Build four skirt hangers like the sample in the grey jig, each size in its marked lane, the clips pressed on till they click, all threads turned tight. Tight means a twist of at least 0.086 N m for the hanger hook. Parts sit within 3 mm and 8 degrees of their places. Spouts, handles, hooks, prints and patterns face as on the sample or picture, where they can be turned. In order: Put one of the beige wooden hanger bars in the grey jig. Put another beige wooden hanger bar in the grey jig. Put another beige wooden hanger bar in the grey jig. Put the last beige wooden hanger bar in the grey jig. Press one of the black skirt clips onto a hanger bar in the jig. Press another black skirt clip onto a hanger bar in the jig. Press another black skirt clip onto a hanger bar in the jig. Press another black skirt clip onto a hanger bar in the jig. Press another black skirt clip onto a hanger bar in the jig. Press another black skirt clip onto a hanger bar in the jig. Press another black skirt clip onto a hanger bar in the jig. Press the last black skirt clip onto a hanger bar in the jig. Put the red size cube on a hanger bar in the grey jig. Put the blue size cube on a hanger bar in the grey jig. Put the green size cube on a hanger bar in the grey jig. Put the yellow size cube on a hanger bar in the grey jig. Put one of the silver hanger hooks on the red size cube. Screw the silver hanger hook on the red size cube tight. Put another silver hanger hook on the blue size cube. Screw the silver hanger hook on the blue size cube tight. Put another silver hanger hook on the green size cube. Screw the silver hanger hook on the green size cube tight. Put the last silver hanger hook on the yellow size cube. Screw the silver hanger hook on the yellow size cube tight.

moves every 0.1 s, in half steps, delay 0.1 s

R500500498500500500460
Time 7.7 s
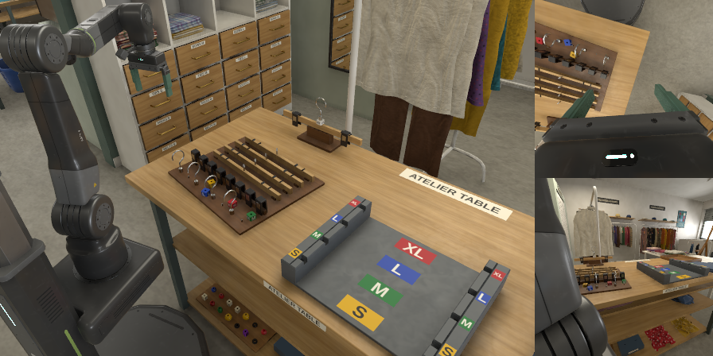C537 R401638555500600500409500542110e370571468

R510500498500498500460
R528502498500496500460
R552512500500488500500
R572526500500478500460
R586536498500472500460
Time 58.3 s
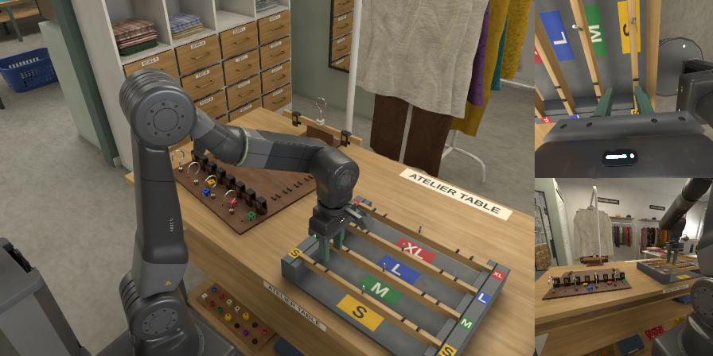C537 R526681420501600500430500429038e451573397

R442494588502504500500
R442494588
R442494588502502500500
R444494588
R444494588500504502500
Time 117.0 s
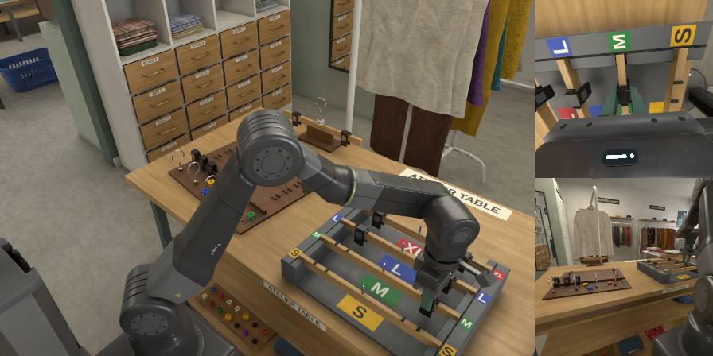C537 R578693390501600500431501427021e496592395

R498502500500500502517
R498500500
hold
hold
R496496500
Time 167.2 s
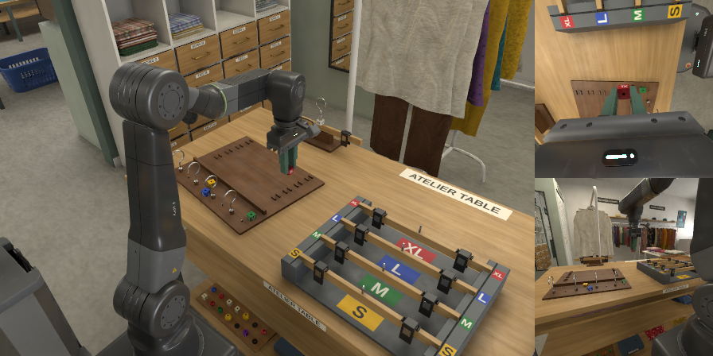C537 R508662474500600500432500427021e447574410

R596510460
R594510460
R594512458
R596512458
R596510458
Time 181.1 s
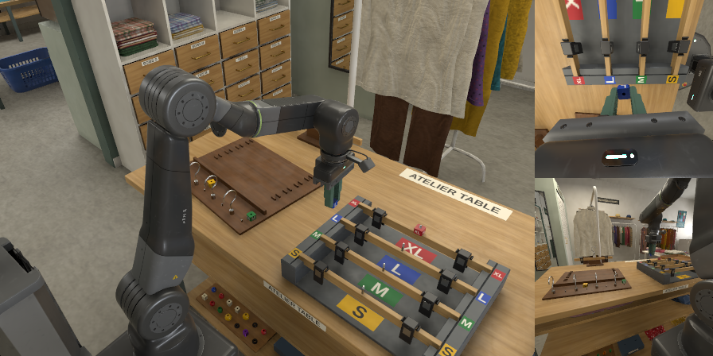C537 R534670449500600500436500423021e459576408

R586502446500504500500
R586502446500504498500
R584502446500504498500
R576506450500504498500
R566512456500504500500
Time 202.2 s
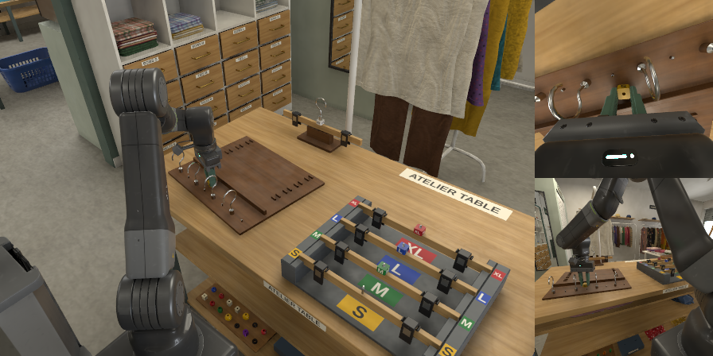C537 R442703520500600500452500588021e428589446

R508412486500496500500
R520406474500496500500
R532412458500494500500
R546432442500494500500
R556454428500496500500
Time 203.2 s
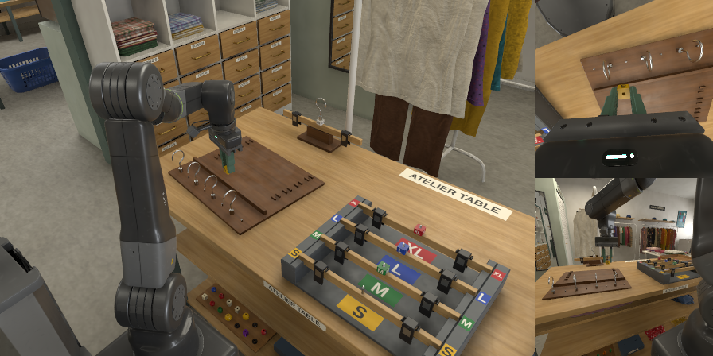C537 R464673493500600500444499583021e435574415

R564498418500494498500
R564498418
R566498418498496500500
R566496418498494500500
R566498418500494498500
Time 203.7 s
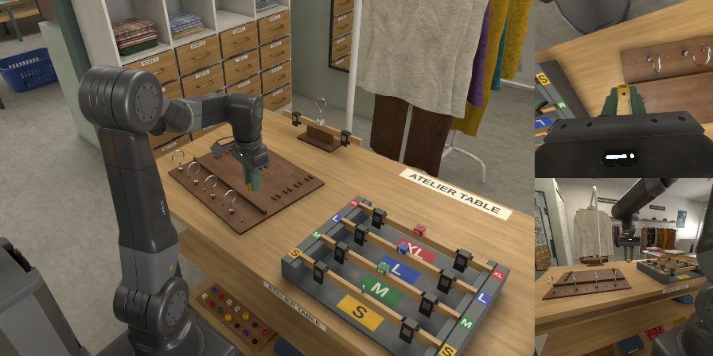C537 R482673470500600501441499581021e437571402

R564498418500494498500
R564496418
R566496420498496498500
R566498418498494498500
R566498418498494500500
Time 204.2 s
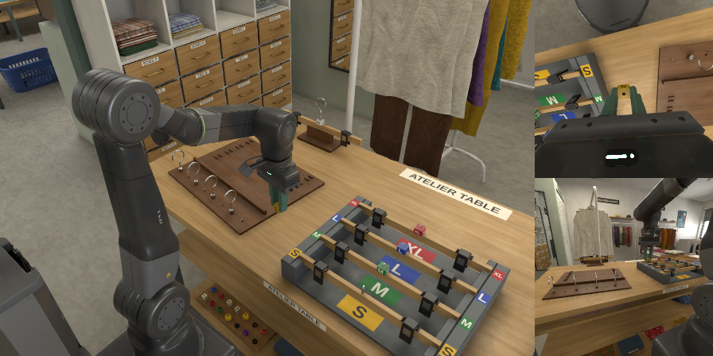C537 R500672448500600501437499577021e438571394

R566498418498494500500
R566498420
R566498420500496498500
R568498420500494498500
R568498418498494500500
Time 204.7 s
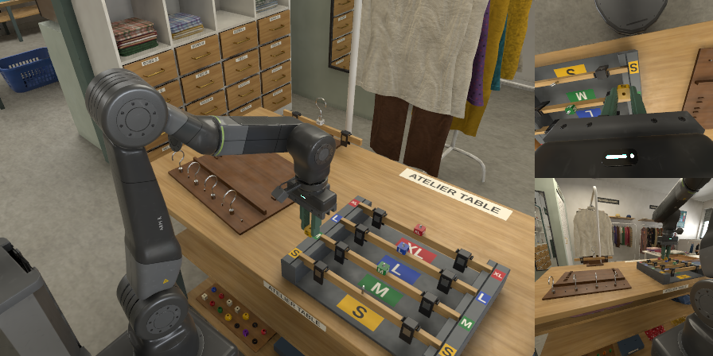C537 R518672425500600501433499574021e442571393

R566498420498496500500
R564500422498496498500
R558504428498494498500
R552510438
R540518452500498500500
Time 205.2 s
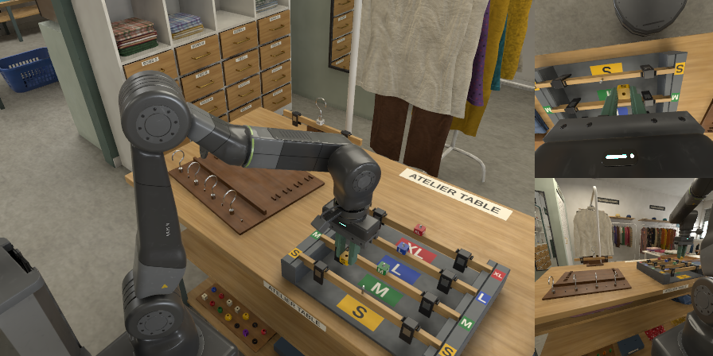C537 R535672403500600500429500571021e453573392

R528522464500498500500
R518522480500498498500
R508520492
R500510496
hold
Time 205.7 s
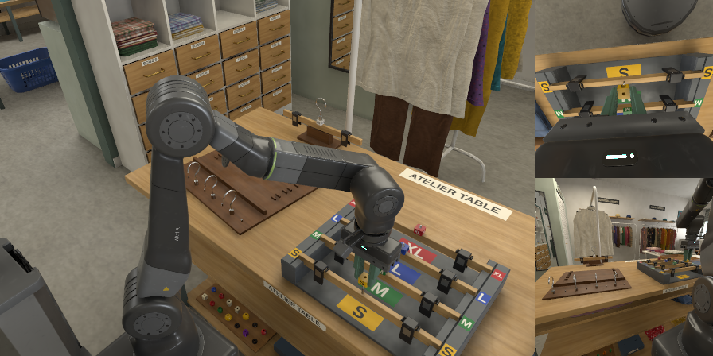C537 R543678394500600501428500569021e462575392

hold
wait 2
R498498502
R496500504
R496500504
hold
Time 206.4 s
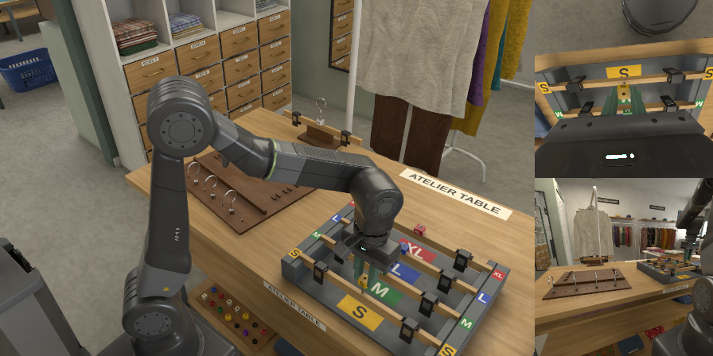C537 R543678395500600500428500569021e462575392

hold
R498506500500498500500
R498514500
R498520500
R498520500
R498520500
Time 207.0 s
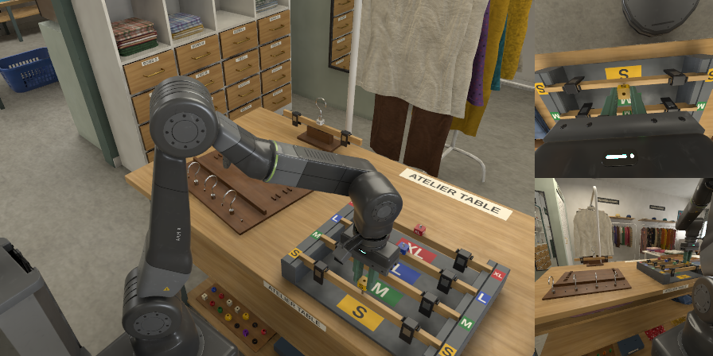C537 R543681395500600500427500569021e463575392

R498518500
R498518500
R498516500
R498510500
hold
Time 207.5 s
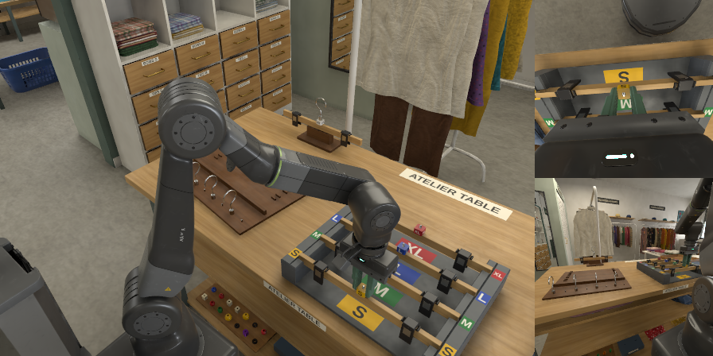C537 R543687394500600500427500569021e466576393

hold
R498500500498500500517
hold
hold
hold
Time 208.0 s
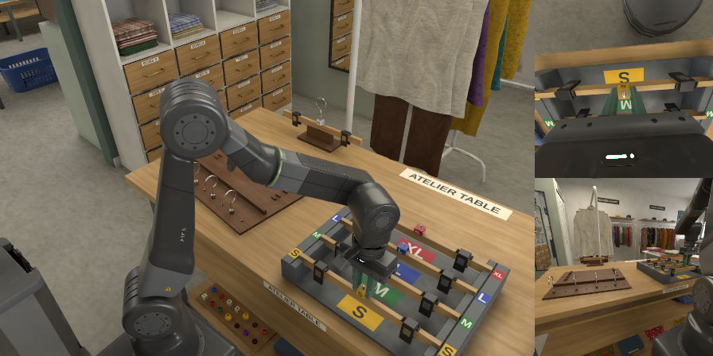C537 R543687394500600500427500569029e466576393

hold
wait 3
R498480500
R496462502500500500494
R486458514
R474462528
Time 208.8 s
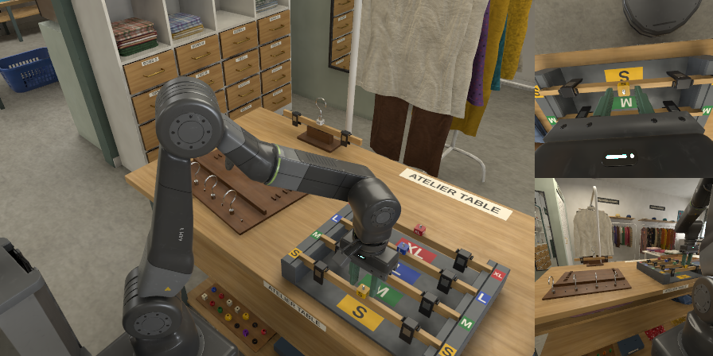C537 R542683394500600500427500569038e464575393

R454470550500502500500
R438478566
R430486574502502500500
R430494576502502500500
R430496576500502502500
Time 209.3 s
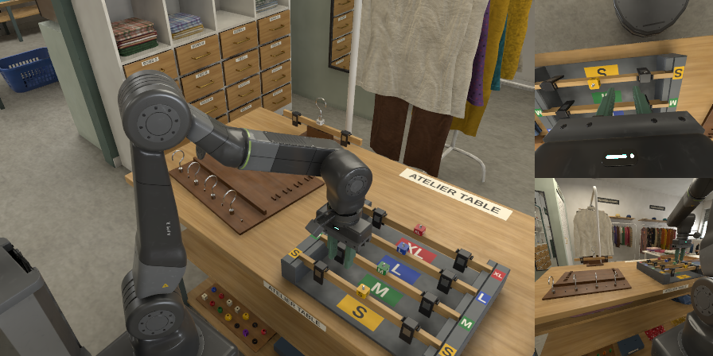C537 R529676409501600500428501570032e450572393

R430496576500504502500
R430496576
R430498576502502500500
R430498578502502500500
R430498576
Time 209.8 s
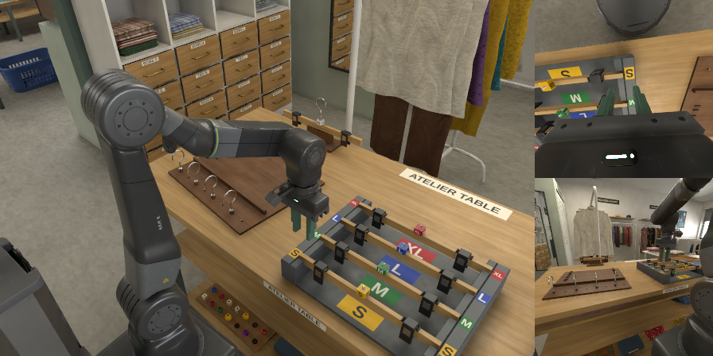C537 R510675430500600500430501572032e439571392

R430496576502502500500
R430498578502504502500
R430498578
R432498578500502500500
R430498576500502500500
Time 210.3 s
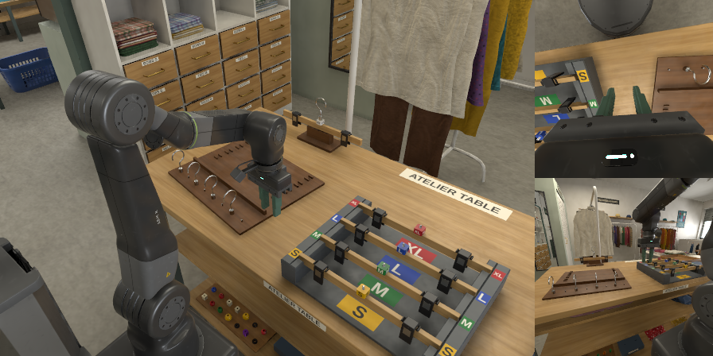C537 R491674451500600500432500573032e435570393

R430498576502502502500
R432498576502504502500
R434500576
R440506568
R448512558502502500500
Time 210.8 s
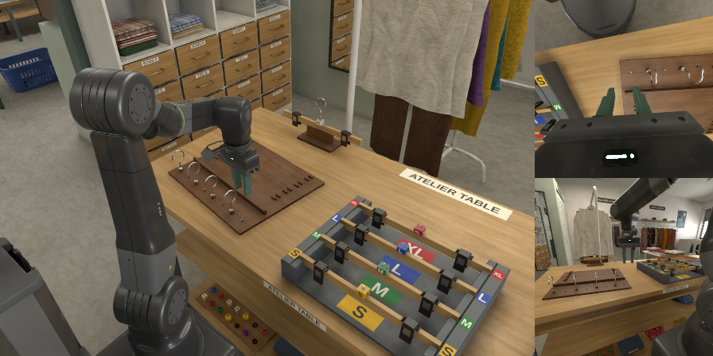C537 R472674472500600500434501575032e435571400

R460518546
R470522534
R484524518
R492520508500500502500
R498510502
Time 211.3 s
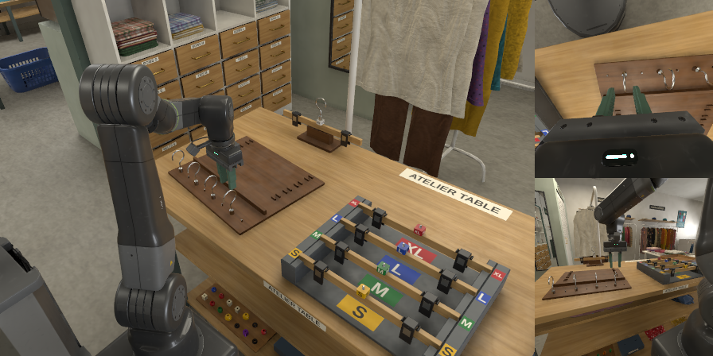C537 R462679484501600500434500575032e434573409

hold
hold
hold
R500500498
R502500496
R502500496
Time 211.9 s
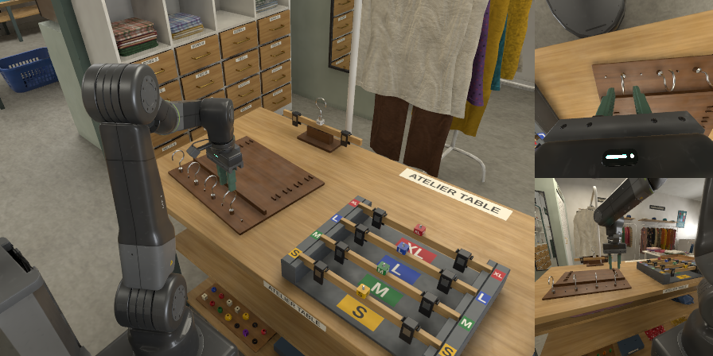C537 R462681484500600500434500576032e434573411

hold
R500500498
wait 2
R500516498500502500500
R500534498
R500550498
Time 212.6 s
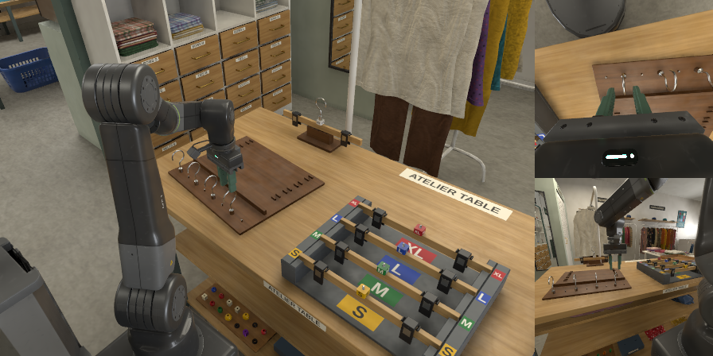C537 R462682484500600500435500576032e434573411

R500556498
R500552500
R500542498
R500532498
R500524498
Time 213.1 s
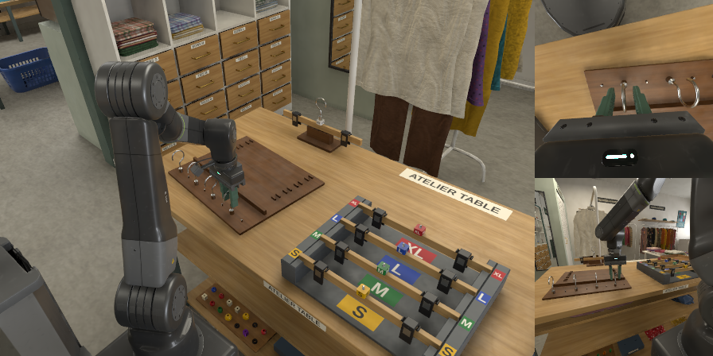C537 R462696484500600500435500576032e436576420

R500514498
hold
hold
R500498500502500500468
hold
hold
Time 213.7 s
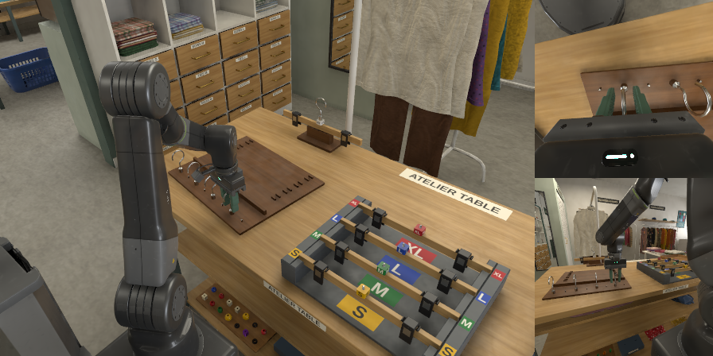C537 R462700484500600500435500576032e436577422

hold
hold
hold
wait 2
R502480498
R508462496500502500500
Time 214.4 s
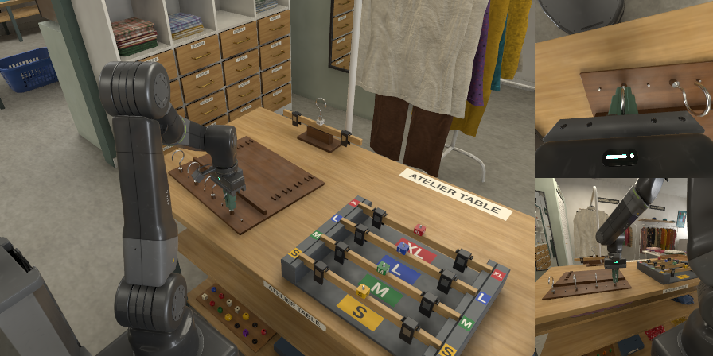C537 R462699484500600500435500576004e436576421

R530456486500506500500
R556458478500512500500
R580462472500516500500
R594472466498518498500
R600478464498520498500
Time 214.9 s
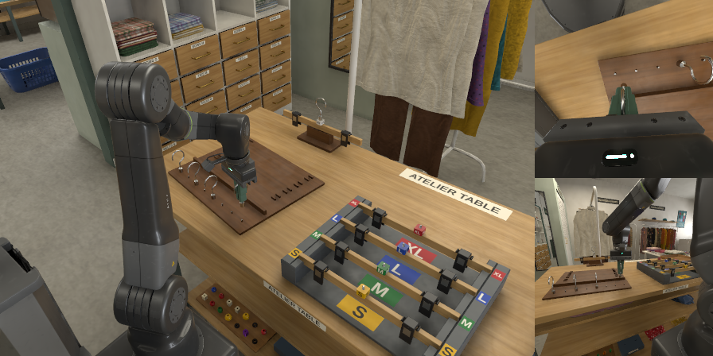C537 R473689480500600501442499581004e439574415

R602480464500520500500
R602480464500520500500
R600482464500520498500
R600482464500520498500
R600482464500520498500
